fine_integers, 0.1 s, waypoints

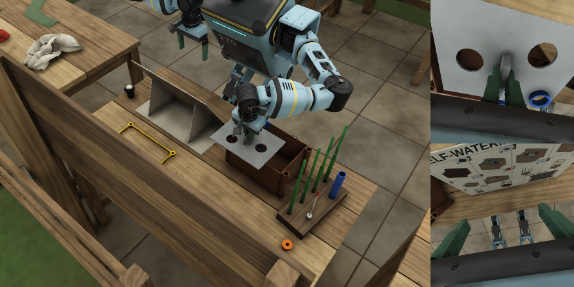R 365 -27 360, 0 0 -100, 0 -100 0, 110. L 477 337 221, -15 2 -99, -3 -100 -1, 10. Base. Camera 1226 792 1195, -50 -41 -76, -63 77 0
36461,-2713,35988,-31407,-1,-2,11000,47726,33671,22126,-31170,526,2288,962,0,0,0

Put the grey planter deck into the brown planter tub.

36438,-2718,35991,-31414,-1,-9,11000,40800,35491,20526,-31108,886,2373,0,-5,5,-4
